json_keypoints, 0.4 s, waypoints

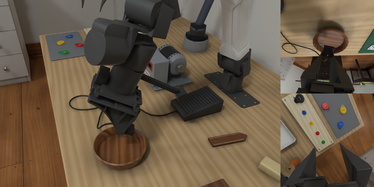R 352 -318 113, 28 18 -94, 92 -34 21, 75. L 459 418 72, 41 -11 -91, 33 94 4, 27. Camera 578 800 439, -31 -75 -58, -93 38 1
{"right": {"points": [318.4, -339.4, 225.9, 308.9, -301.8, 102.8, 396.1, -333.7, 123.0]}, "left": {"points": [410.4, 430.9, 180.6, 467.1, 440.0, 72.7, 451.7, 395.8, 71.1]}}

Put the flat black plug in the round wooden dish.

{"left": {"points": [412.6, 434.8, 175.7, 468.3, 439.0, 67.8, 456.0, 404.4, 66.4]}}
